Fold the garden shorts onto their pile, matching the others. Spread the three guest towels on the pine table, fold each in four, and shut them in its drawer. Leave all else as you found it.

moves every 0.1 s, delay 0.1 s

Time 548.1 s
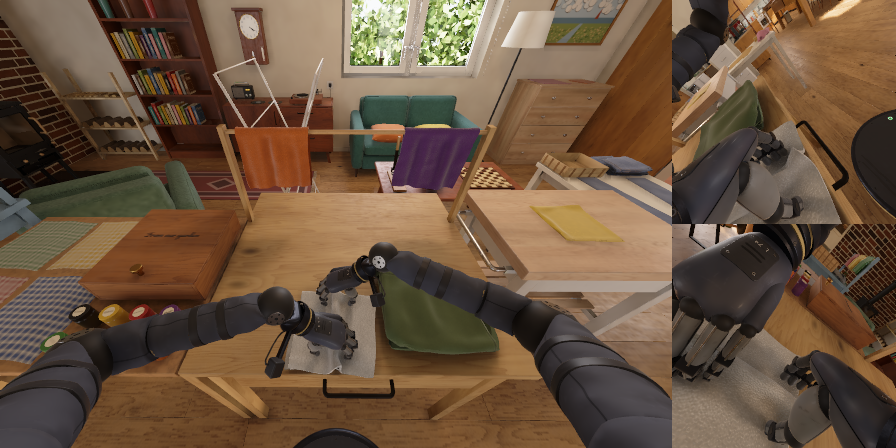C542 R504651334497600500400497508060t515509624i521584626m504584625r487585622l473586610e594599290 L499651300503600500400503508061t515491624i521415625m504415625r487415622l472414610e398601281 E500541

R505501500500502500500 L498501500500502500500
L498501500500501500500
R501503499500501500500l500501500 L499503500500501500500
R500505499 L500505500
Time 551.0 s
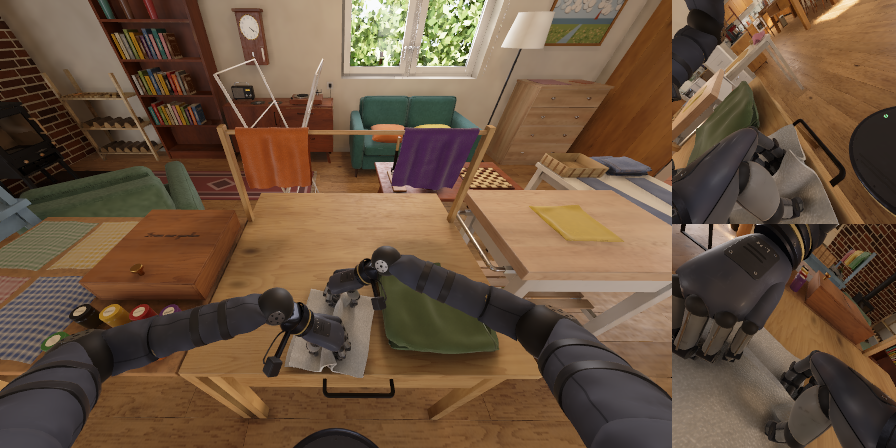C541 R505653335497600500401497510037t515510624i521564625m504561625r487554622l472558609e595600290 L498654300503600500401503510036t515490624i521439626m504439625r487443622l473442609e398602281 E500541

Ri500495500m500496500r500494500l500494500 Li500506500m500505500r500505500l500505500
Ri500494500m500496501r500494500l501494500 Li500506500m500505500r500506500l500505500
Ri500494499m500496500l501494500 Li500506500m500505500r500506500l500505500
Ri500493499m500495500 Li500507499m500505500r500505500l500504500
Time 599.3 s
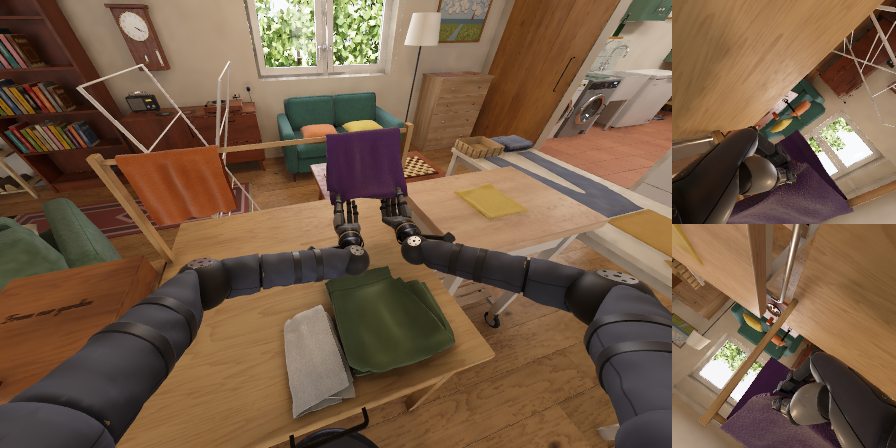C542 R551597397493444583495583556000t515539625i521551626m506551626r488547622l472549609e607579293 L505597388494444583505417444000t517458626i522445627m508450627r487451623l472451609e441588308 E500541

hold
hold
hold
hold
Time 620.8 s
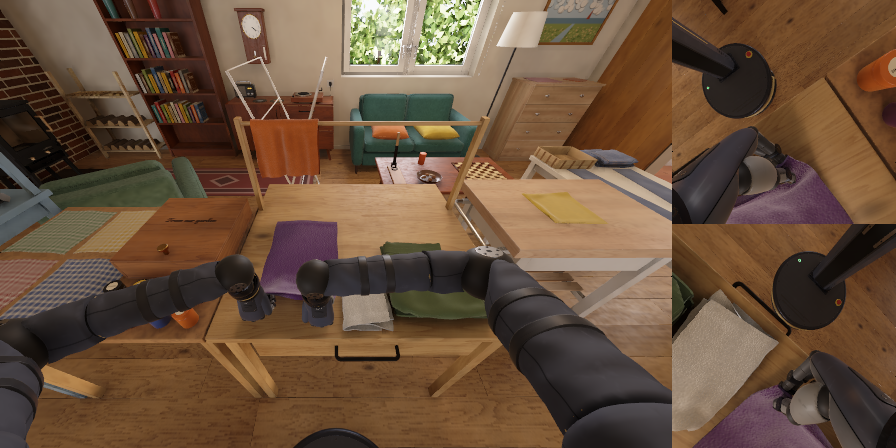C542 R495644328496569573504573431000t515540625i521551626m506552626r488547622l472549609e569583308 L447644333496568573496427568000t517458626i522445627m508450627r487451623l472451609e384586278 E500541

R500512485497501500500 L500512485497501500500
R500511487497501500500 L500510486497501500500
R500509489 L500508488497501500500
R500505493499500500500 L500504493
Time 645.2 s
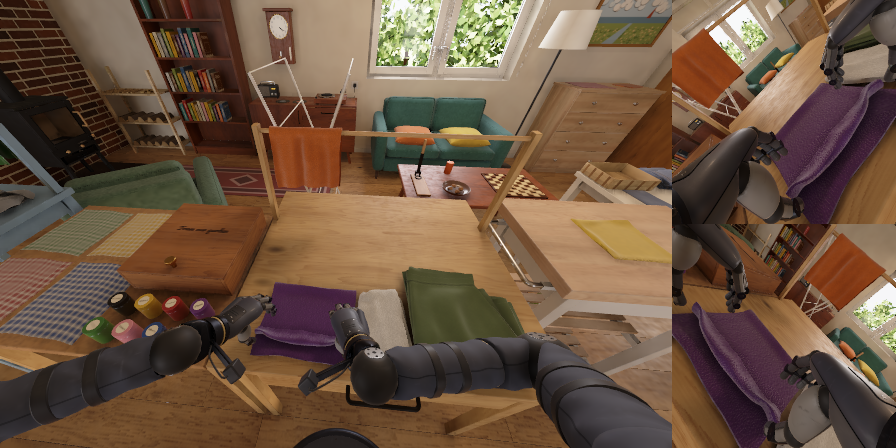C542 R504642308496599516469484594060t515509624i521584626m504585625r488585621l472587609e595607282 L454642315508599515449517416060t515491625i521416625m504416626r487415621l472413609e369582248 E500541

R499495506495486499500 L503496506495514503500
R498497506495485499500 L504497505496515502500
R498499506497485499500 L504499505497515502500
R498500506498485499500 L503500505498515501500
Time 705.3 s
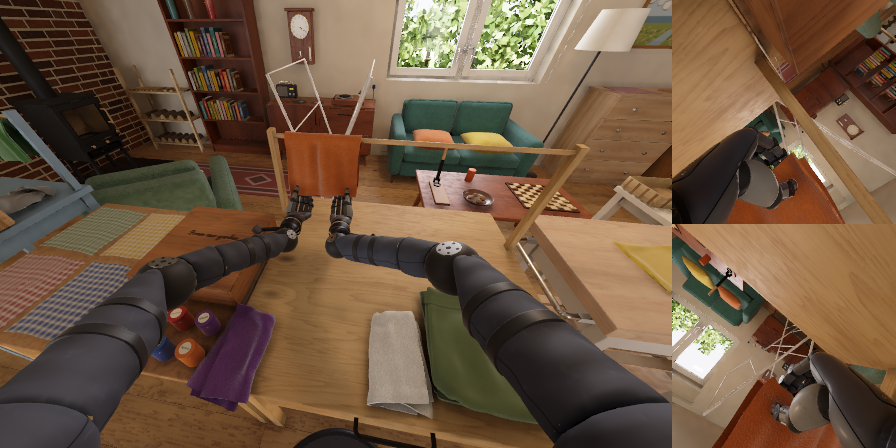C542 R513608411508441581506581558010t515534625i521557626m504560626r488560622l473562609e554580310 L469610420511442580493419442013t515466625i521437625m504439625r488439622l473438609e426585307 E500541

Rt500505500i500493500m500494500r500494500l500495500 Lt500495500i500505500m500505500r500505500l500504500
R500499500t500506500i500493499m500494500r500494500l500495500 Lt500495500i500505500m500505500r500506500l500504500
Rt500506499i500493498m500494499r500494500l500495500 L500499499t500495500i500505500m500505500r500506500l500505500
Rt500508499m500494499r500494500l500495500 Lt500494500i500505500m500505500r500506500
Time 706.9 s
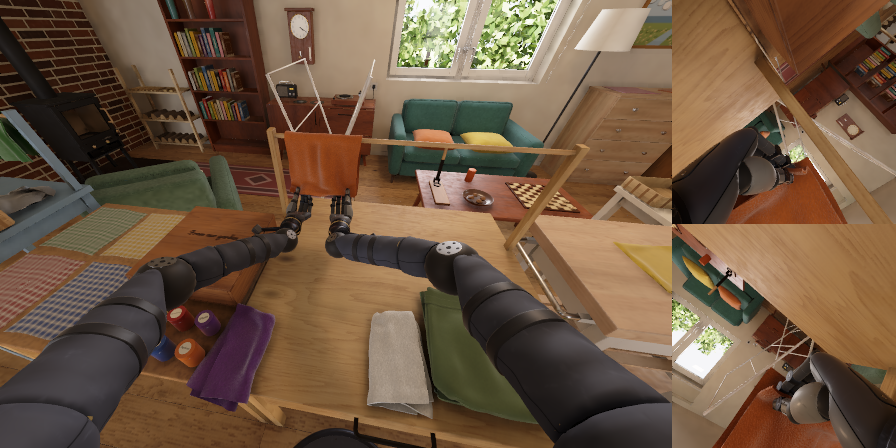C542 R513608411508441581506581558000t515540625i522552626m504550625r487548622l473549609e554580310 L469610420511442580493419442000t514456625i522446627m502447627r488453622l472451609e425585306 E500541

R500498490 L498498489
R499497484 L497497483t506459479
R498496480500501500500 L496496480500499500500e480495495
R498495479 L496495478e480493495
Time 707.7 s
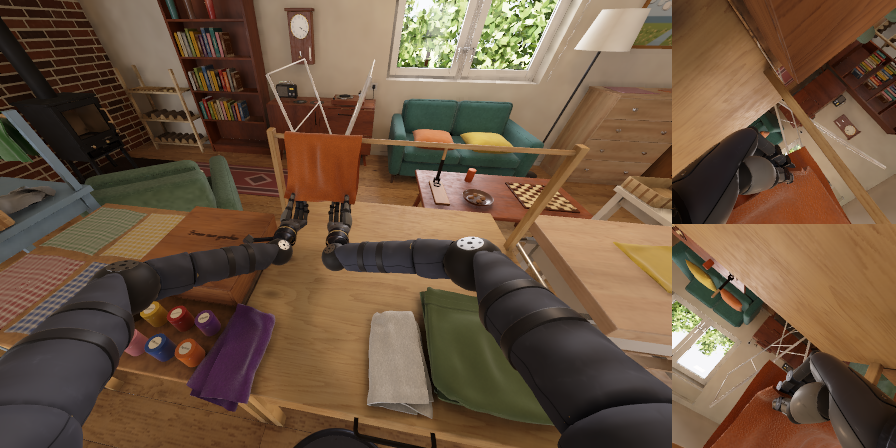C542 R511605397508442581507581558000t515540625i522552626m504550625r487548622l473549609e563578311 L466607405510442581493419442000t514456625i522445627m502447627r488453622l472451609e412583303 E500541

R499494483500500500500 L497491482499499500500
R499493484499499500500 L498490482
R499492484e508493501 L499489482499499500500
R499491485499500500500e505491502 L499489483
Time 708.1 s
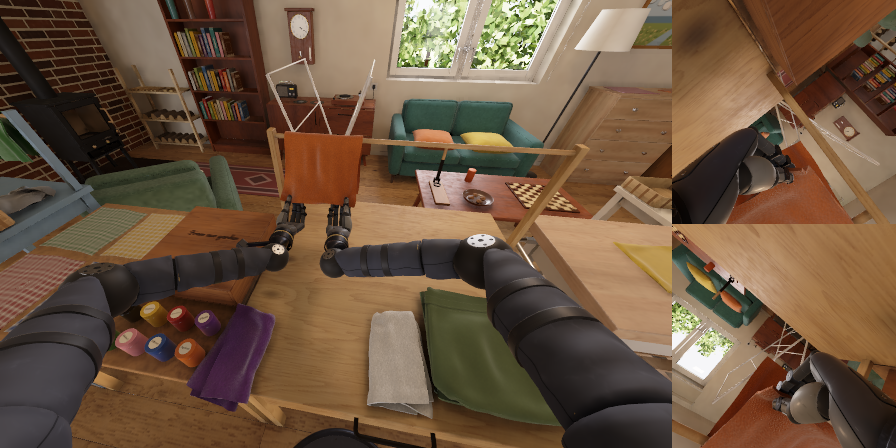C542 R510601389508443582506582557000t515540625i522552626m504550625r487548622l473549609e567575311 L465603396509443582494418443000t514456625i522445627m502447627r488452622l472451609e404580299 E500541

R500492486499500500500 L499489484499500500500
R500493489499499500500 L499491488499500500500
R500495493 L499492492
R500497496 L500495496
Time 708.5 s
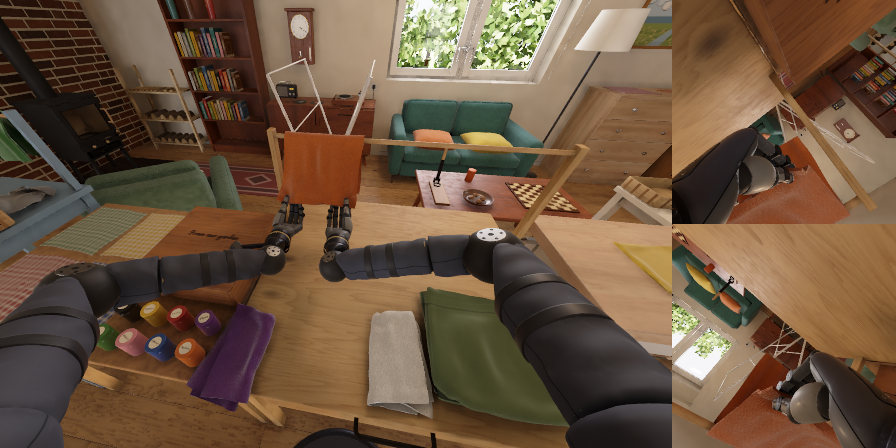C542 R510598384507444583506583555000t515540625i522552626m504550625r487548622l473549609e570573311 L464599390508444583494417444000t514456625i522445627m502447627r488452622l472451609e400578298 E500541

L500499499
R500500500
hold
hold
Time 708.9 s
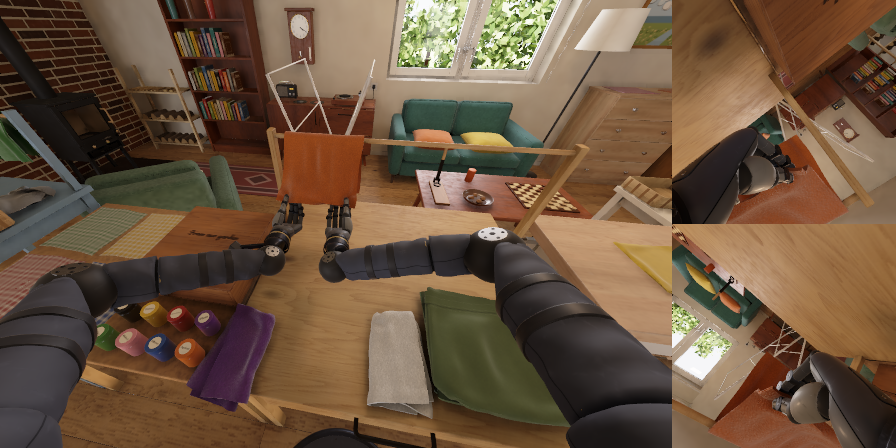C542 R510598384508444583506583556000t515540625i522552626m504550625r487548622l473549609e570573311 L464598390508444582495417444000t514456625i522445627m502447627r488452622l472451609e400578297 E500541

hold
hold
R500494496499500501500 L500493495499499500500
R500486492498499501500 L500485491498499500500
R501476487497499500500 L500476486497499500500
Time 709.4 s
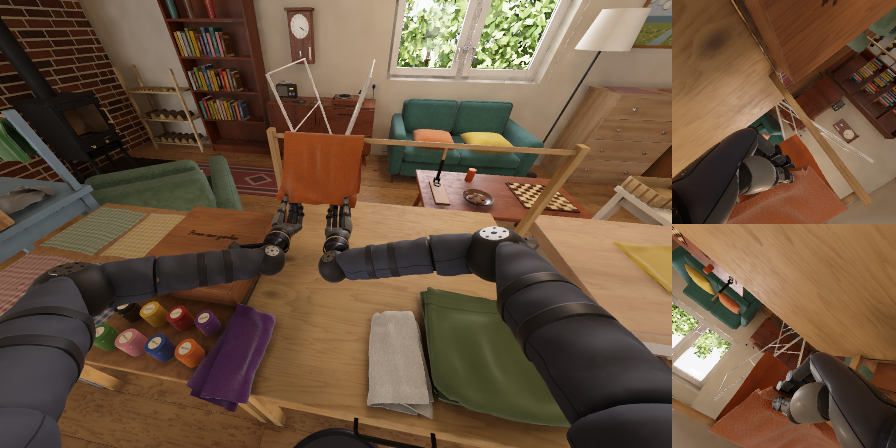C542 R510596382507446584505584554000t515540625i522552626m504550625r487548622l473549609e572571311 L464595388507445583495416446000t514456625i522445627m502447627r488452622l472451609e399576297 E500541

R502469484496499500500 L501470482496499500500
R502467483495499500500 L500467481495498501500e489477498
R502466484496498500500 L501467481495498501500e491476499
R503466486496498500500 L502466483496498500500
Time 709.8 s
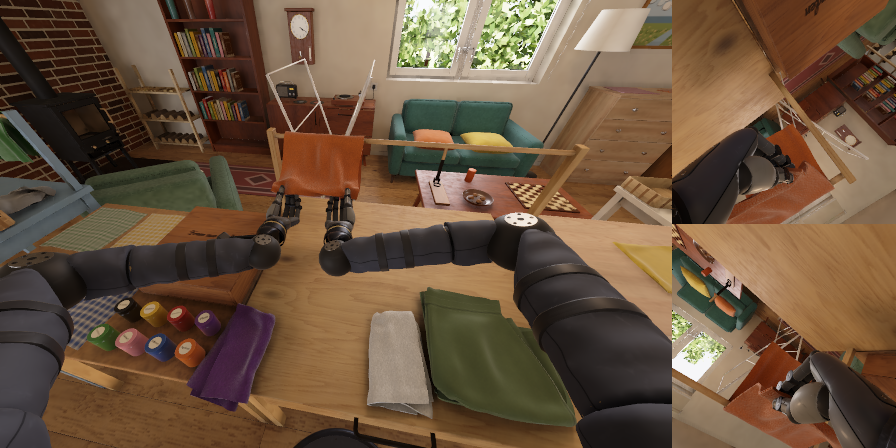C542 R511582375505451587504587548000t515540625i522552626m504550625r487548622l473549609e578563311 L465582380506452587497412452000t514456625i522445627m502447627r488452622l472451609e394567296 E500541

R503465487495499501500 L502465484496498500500
R504464487496499501500 L502464485495499500500
R504464488496499500500 L503464485495499500500
R504463489495499500500e509475497 L503463486495499500500e501489501
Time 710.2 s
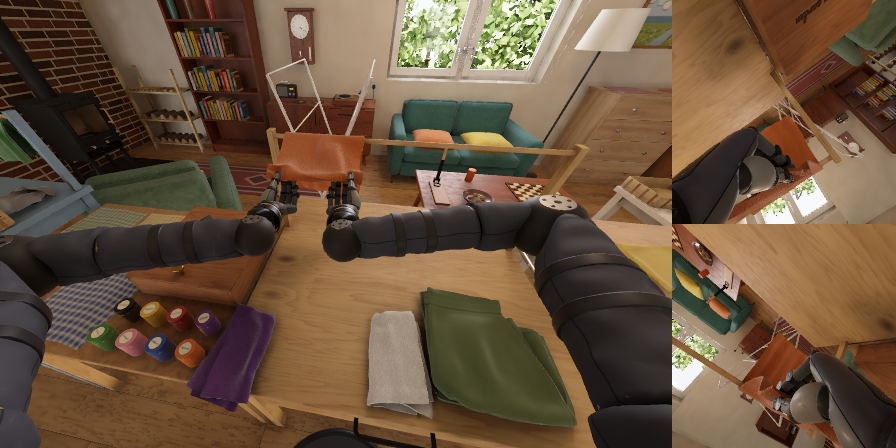C542 R512567370504458591502591542000t515540625i522552626m504550625r487549622l473549609e583554310 L466567373504458591498409458000t514456625i522445627m502447627r487452622l472451609e392558296 E500541

R505463489494499500500e508474496 L504462487495499500500e502474502
R505462489494499500500 L504462487494499500500
R505461489494499501500 L505461487494499500500
R506460490494500501500 L506461487494499500500
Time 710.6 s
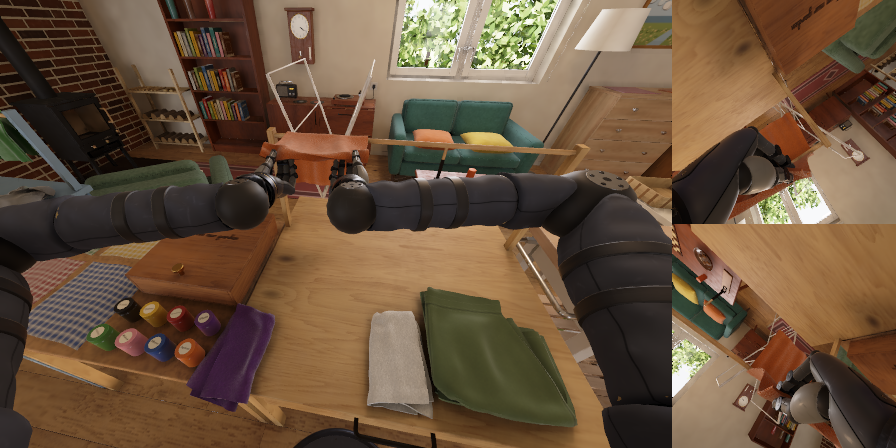C542 R514550365502467594501594533000t515540625i522552626m504550625r487549622l473549609e586542308 L467550368503467594499406467000t514456625i522445627m502447627r487452622l472451609e393547297 E500541

R506460490494500500500 L505460488494499500500
R506459491495499500500 L505459489494499500500
R506459492495499500500 L506459489494499500500
R507458493494500500500 L507458490495499500500
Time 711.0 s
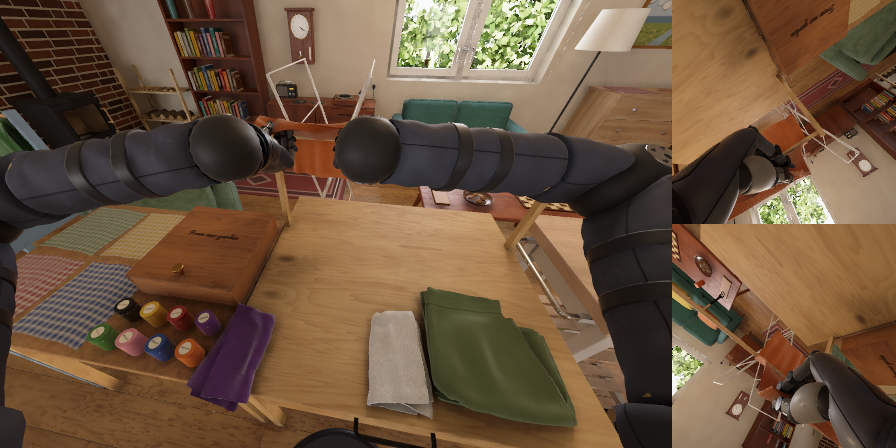C542 R516533361501475597501597525000t515540625i522552626m504550625r487549622l473549609e588532305 L470533362502476597500403476000t514456625i522445627m502447627r487452622l472451609e397535298 E500541

R508459493494500500500 L507459490495499500500
R506467494495499500500 L506466492495499500500
R504476496497499500500 L504476495
R502487499 L502488498499500500500
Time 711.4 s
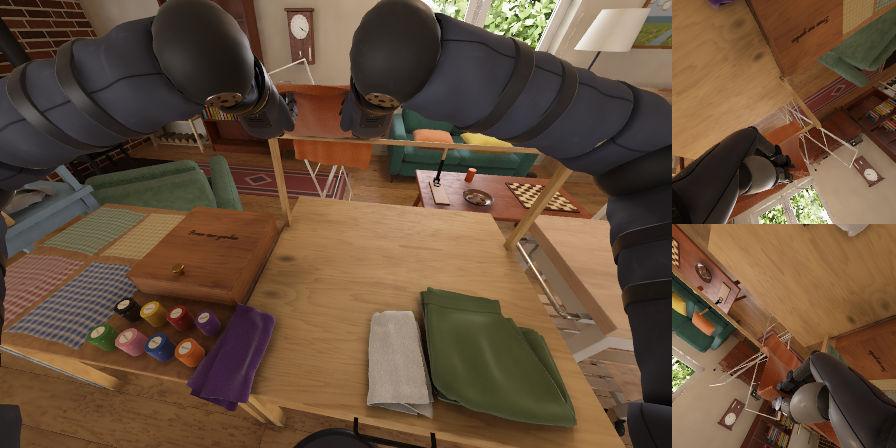C542 R519519359501482598501598518000t515540625i522552626m504550625r487549622l473549609e588526303 L472519359501482598500402482000t514456625i522446627m502447627r487452622l472451609e402527298 E500541

L500496500
hold
R500500500
hold
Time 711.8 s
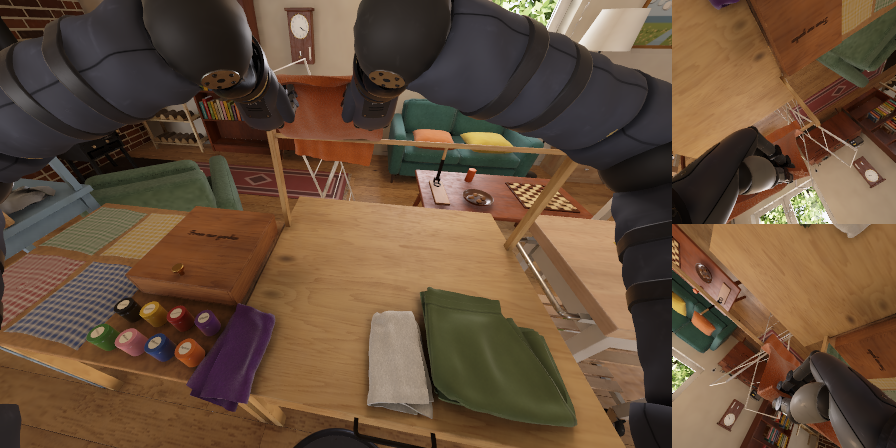C542 R519517359500483598501598517000t515540625i522552626m504550625r487549622l473549609e588524302 L472517359501482598500402482000t514456625i522446627m502447627r487452622l472451609e403525298 E500541

B498500500
B488500500
B473500500
B459500499
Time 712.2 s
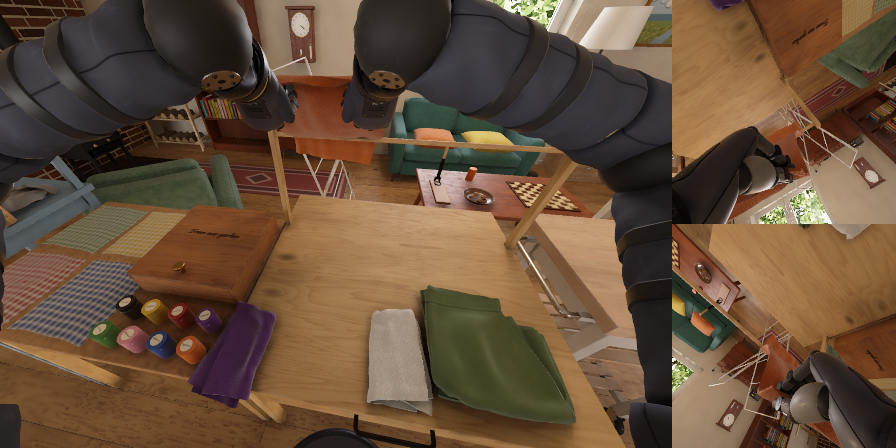C542 R519518359501483599501599517000t515540625i522552626m504550625r487549622l473549609e588524300 L472518359501483599500401483000t514456625i522446627m502447627r487452622l472451609e403525295 E500541

B449500498
B445500498
L501497494500500500500 B447500498
L500501502 B454500498
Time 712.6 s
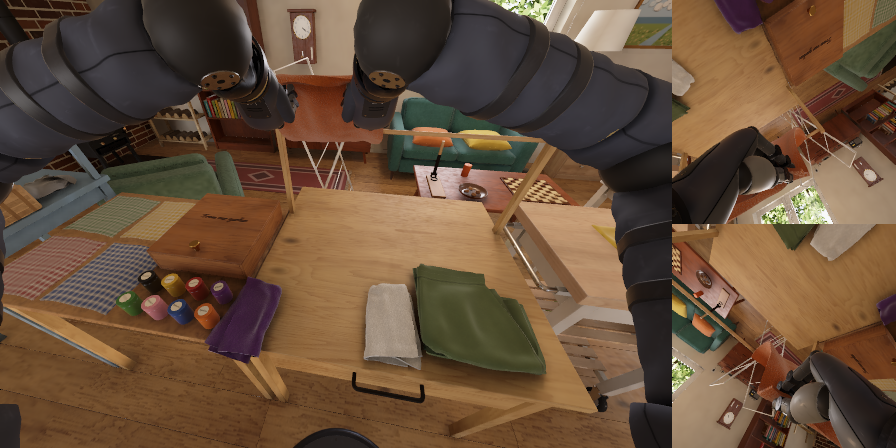C541 R519516359501482598501598518000t515540625i522552626m504550625r487548622l473549609e588524305 L473516359501482598500402482000t514456625i522446627m502447627r487452622l472451609e403526300 E500541

B465500499
B480500500
hold
hold
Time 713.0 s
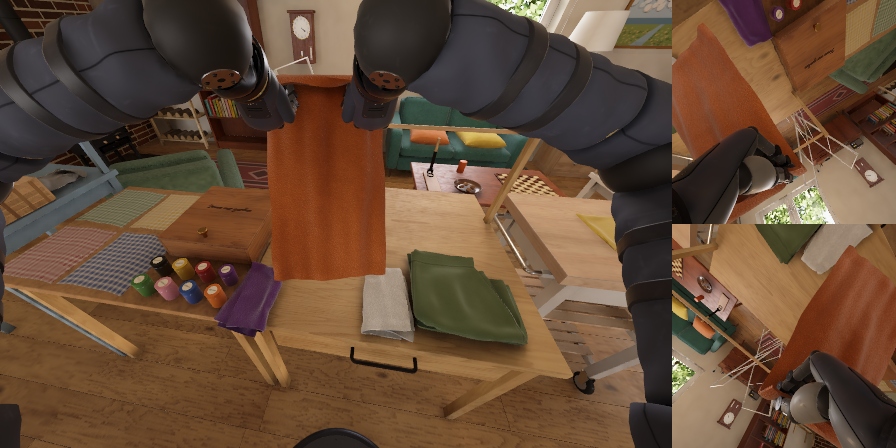C541 R519517359500482598501598518000t515540625i522552626m504550625r487548622l473549609e588524304 L473517359501482598500402482000t514456625i522446627m502447627r487452622l472451609e403525299 E500541

hold
hold
hold
hold
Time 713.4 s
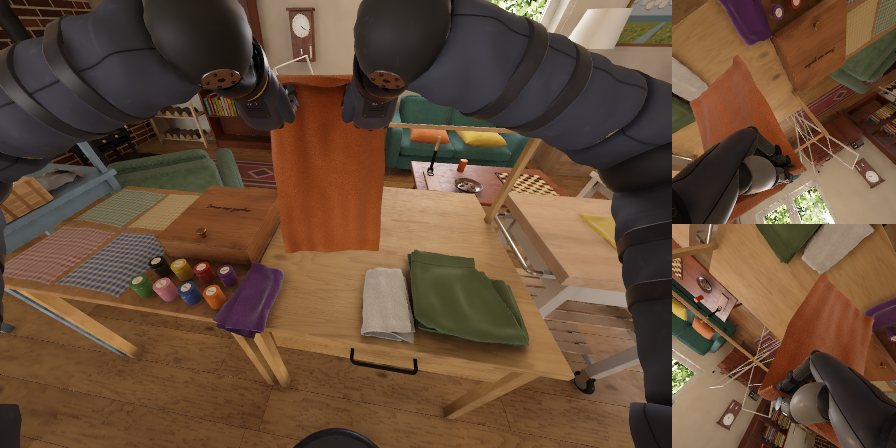C542 R519517359501483598501598517000t515540625i522552626m504550625r487548622l473549609e588524302 L472517359501483599500401483000t514456625i522446627m502447627r487452622l472451609e403525298 E500541

hold
hold
hold
hold
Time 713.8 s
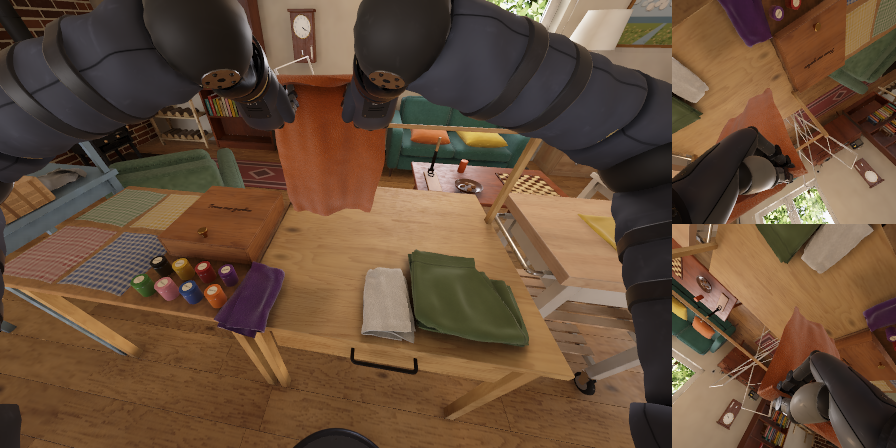C542 R519517359501483598501598517000t515540625i522552626m504550625r487548622l473549609e588524302 L472517359501483599500401483000t514456625i522446627m502447627r487452622l472451609e403525298 E500541

hold
hold
hold
hold
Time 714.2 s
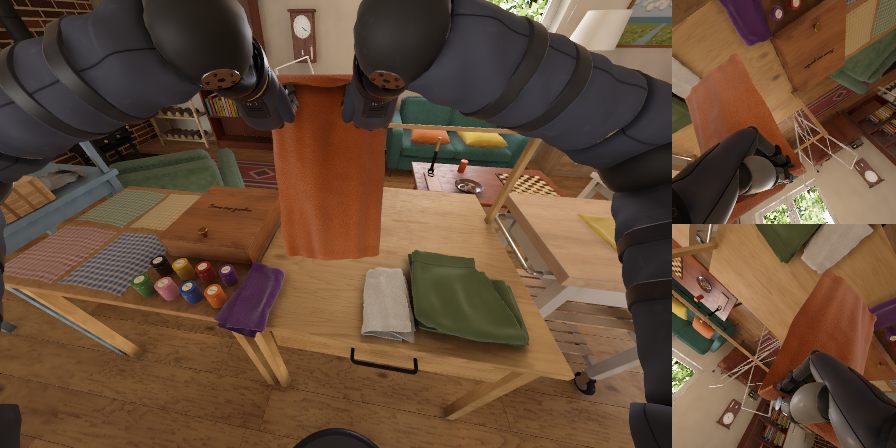C542 R519517359501482598501598518000t515540625i522552626m504550625r487548622l473549609e588524303 L472517359501483598500401483000t514456625i522446627m502447627r487452622l472451609e403525298 E500541

hold
hold
hold
hold
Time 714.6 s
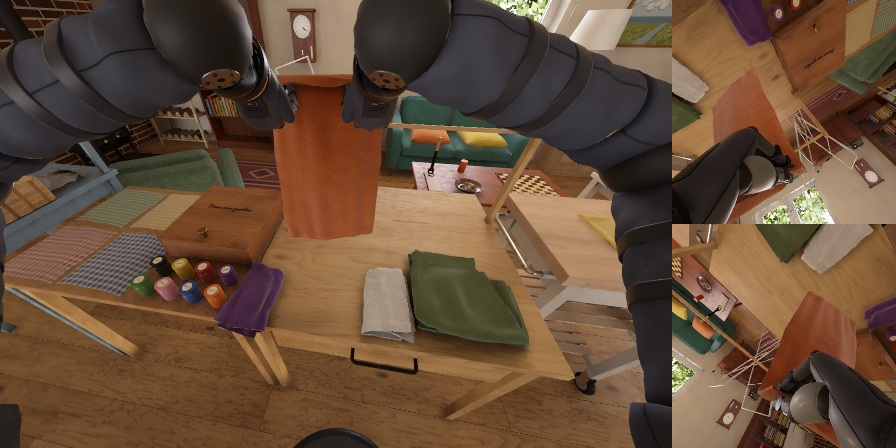C542 R519517359501483598501598517000t515540625i522552626m504550625r487548622l473549609e588524303 L472517359501483599500401483000t514456625i522446627m502447627r487452622l472451609e403525298 E500541

hold
R501502507 L501502507
R502504514 L502504516
R503507522499501500500 L503507526499501500500
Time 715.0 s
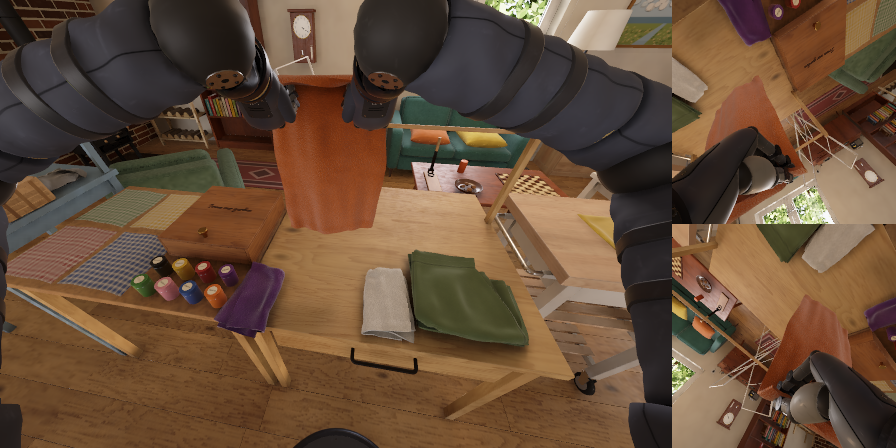C542 R519518362501482598501598518000t515540625i522552626m504550625r487548622l473549609e588525303 L473518362501483599500401483000t514456625i522446627m502447627r487452622l472451609e404526299 E500541

R504510528499502500500 L504509532499502500500
R504511530 L504510534
R504510530499501500500 L504511533499501500500
R504511529499501500500 L504511532499502500500
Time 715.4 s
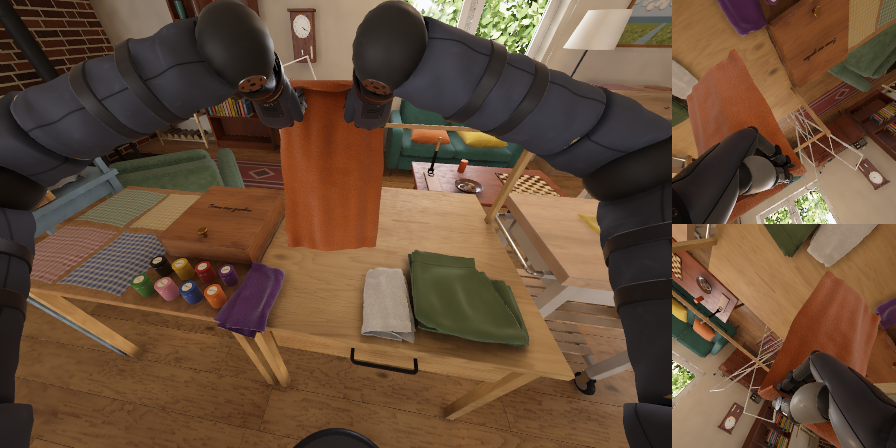C542 R521522375503484599501599516000t515540625i522552626m504550625r487548622l473549609e587529305 L475522377503484599500401484000t514456625i522446627m502447627r487452622l472451609e408530302 E500541

R504511528499501500500 L504511532
R504511528499501500500 L504512532500502500500
R504512528499501500500 L504513532
R504513527499501501500 L504512531499501500500
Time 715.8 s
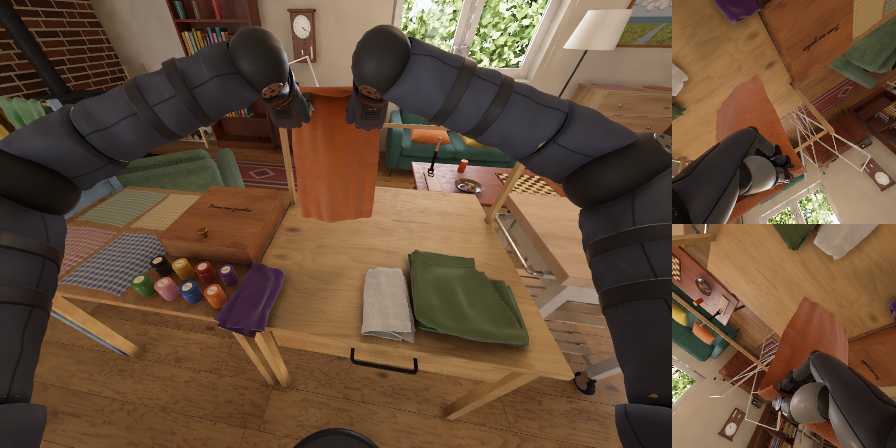C542 R523528387505486599501599514000t515540625i522552626m504550625r487548622l473549609e585532307 L477528391505485599500401485000t514456625i522446627m502447627r487452622l472451609e412534306 E500541

R503513527 L504512530499502500500
R503513527499501500500 L504512530
R504513526 L504513530499501499500
R503514526499500500500 L503514529
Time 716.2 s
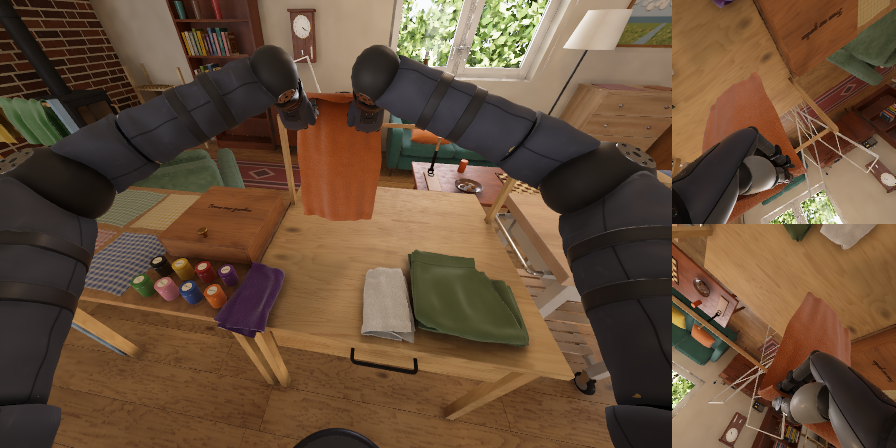C542 R525534400507487599501599513000t515540625i522552626m504550625r487548622l473549609e581536309 L479533405506487599499401487000t514456625i522446627m502447627r487452622l472451609e419537309 E500541

R504514526499500500500 L504515528498500500500
R504514525499500500500 L504515528
R504515525499500500500 L504515528499501500500
R503515525499500500500 L504516528499501500500
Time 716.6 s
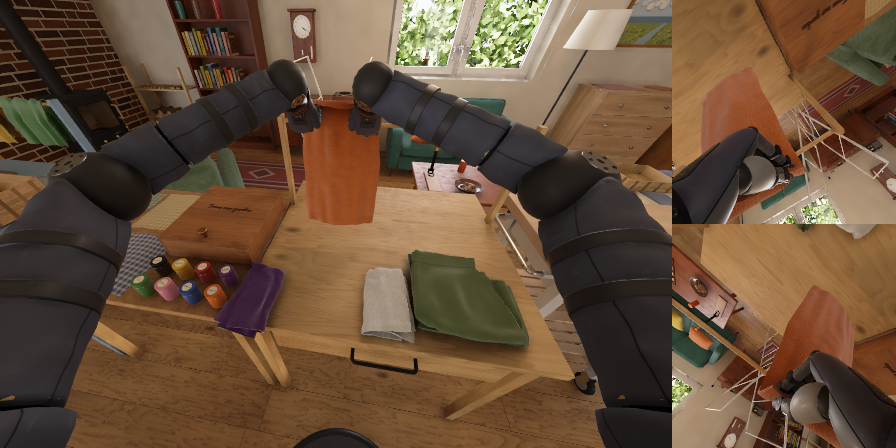C542 R526540411507489599501599511000t515540625i522552626m504550625r487548622l473549609e575540311 L481540418507489599499401489000t514456625i522446627m502447627r487452622l472451609e428540312 E500541

R503516524499500500500 L503516527
R503517524499501500500 L503516527499501500500
R503516523499501500500 L504516526
R502513518499500500500 L503513520499500500500
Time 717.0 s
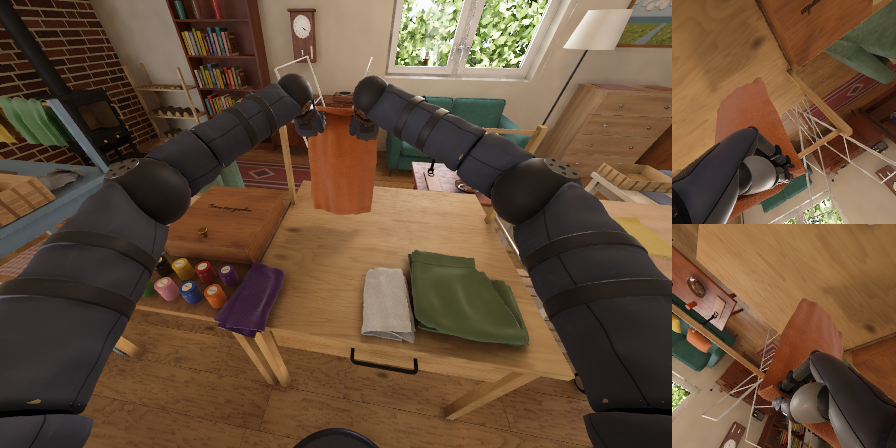C542 R528548422508490599501600509000t515540625i522552626m504550625r487548622l473549609e568543313 L482548430508490599499400490000t514456625i522446627m502447627r487452622l472451609e442543314 E500541

R502509513 L502509514499500500500
R501504506 L501504506
hold
L499499499
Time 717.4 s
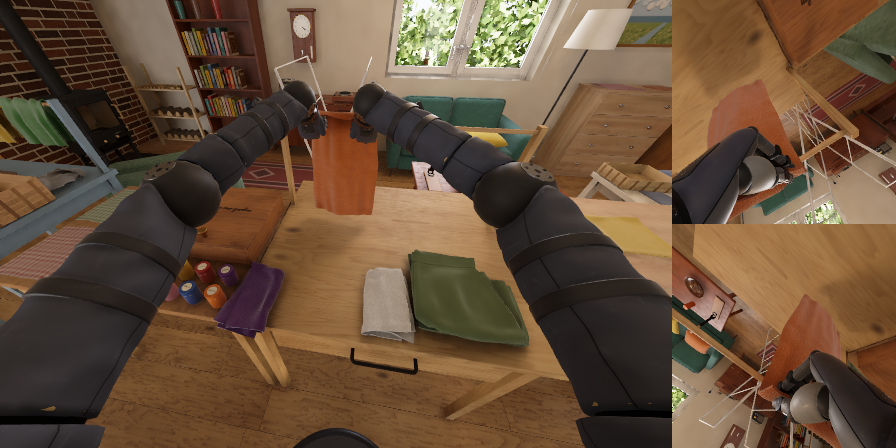C542 R528550426508491599501600509000t515540625i522552626m504550625r487548622l473549609e564544313 L483550434508491599499400491000t514456625i522446627m502447627r487452622l472451609e448544315 E500541

hold
hold
hold
hold
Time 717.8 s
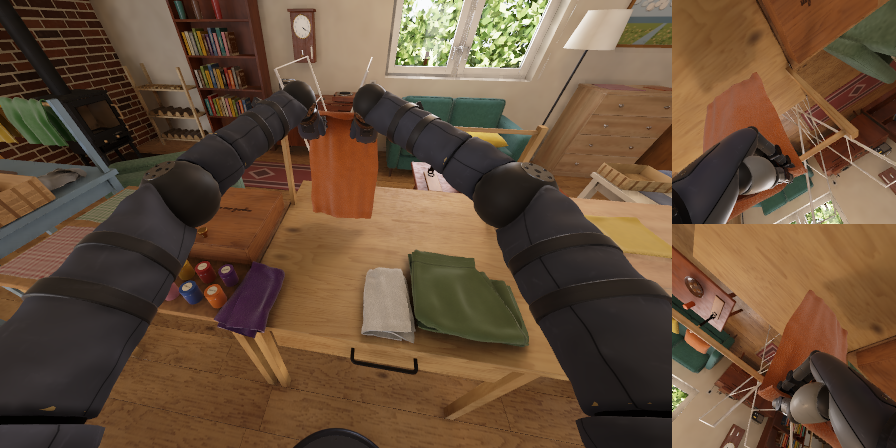C542 R528550426508491599501600509000t515540625i522552626m504550625r487548622l473549609e564544313 L483550434508491599499400491000t514456625i522446627m502447627r487452622l472451609e448544315 E500541

hold
hold
hold
hold
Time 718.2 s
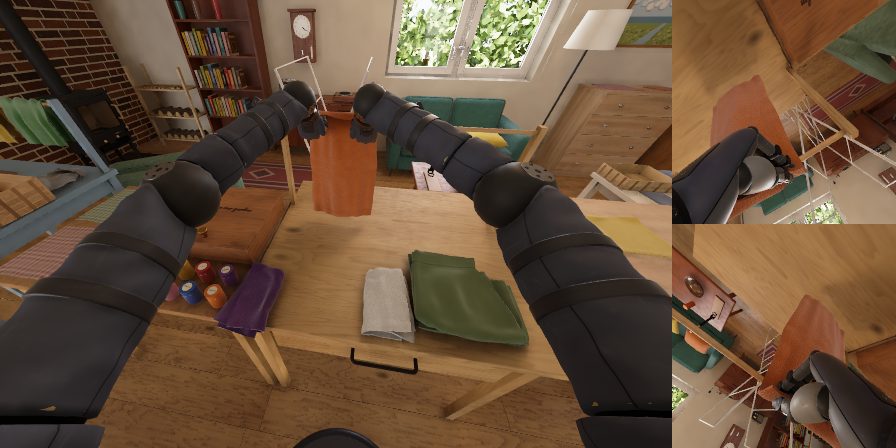C542 R528550426508491599501600509000t515540625i522552626m504550625r487548622l473549609e564544313 L483550434508491599499400491000t514456625i522446627m502447627r487452622l472451609e448544315 E500541

hold
hold
hold
hold
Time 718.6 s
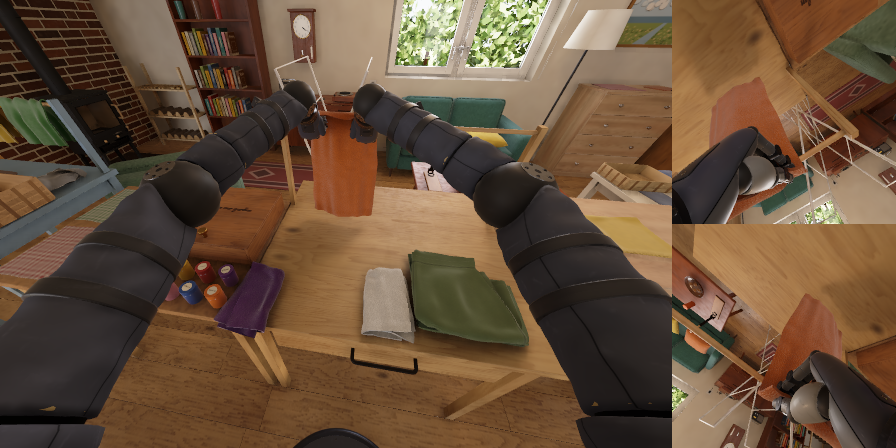C542 R528550426508491599501600509000t515540625i522552626m504550625r487548622l473549609e564544313 L483550434508491599499400491000t514456625i522446627m502447627r487452622l472451609e448544315 E500541

hold
hold
hold
hold
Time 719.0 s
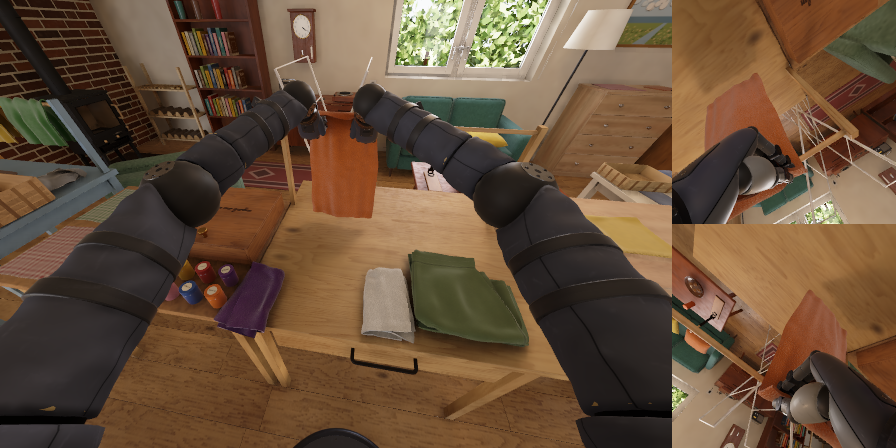C542 R528550426508491599501600509000t515540625i522552626m504550625r487548622l473549609e564544313 L483550434508491599499400491000t514456625i522446627m502447627r487452622l472451609e448544315 E500541

hold
hold
hold
hold
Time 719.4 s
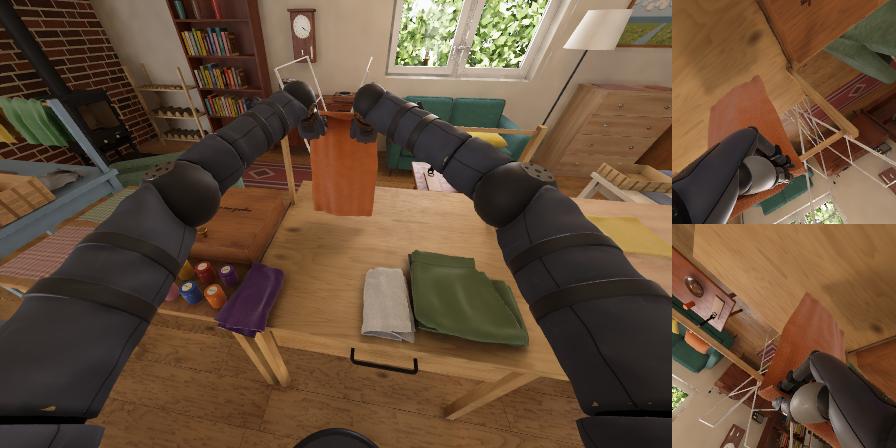C542 R528550426508491599501600509000t515540625i522552626m504550625r487548622l473549609e564544313 L483550434508491599499400491000t514456625i522446627m502447627r487452622l472451609e448544315 E500541

hold
hold
hold
hold
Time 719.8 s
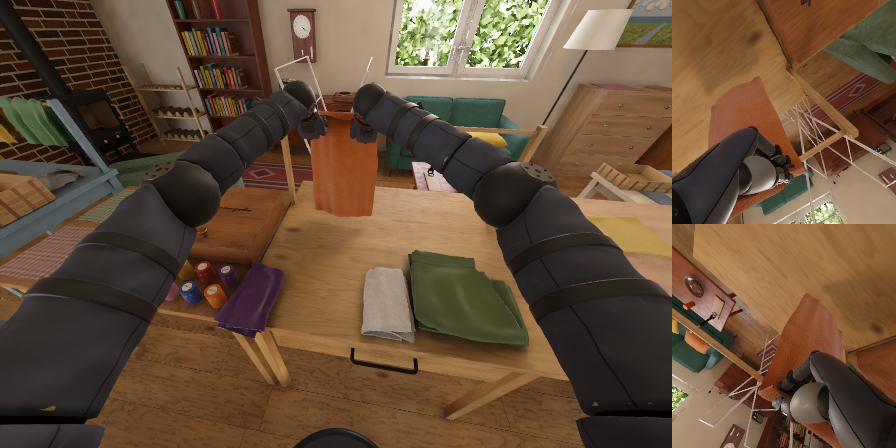C542 R528550426508491599501600509000t515540625i522552626m504550625r487548622l473549609e564544313 L483550434508491599499400491000t514456625i522446627m502447627r487452622l472451609e448544315 E500541

hold
hold
hold
hold
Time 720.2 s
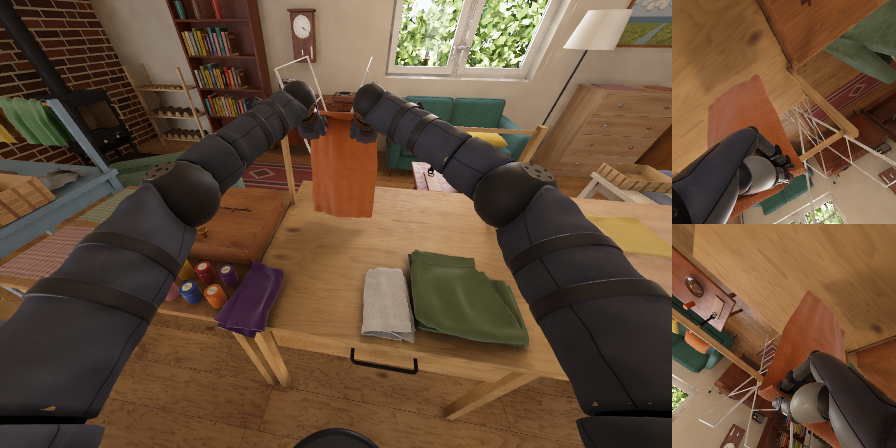C542 R528550426508491599501600509000t515540625i522552626m504550625r487548622l473549609e564544313 L483550434508491599499400491000t514456625i522446627m502447627r487452622l472451609e448544315 E500541

hold
hold
hold
hold
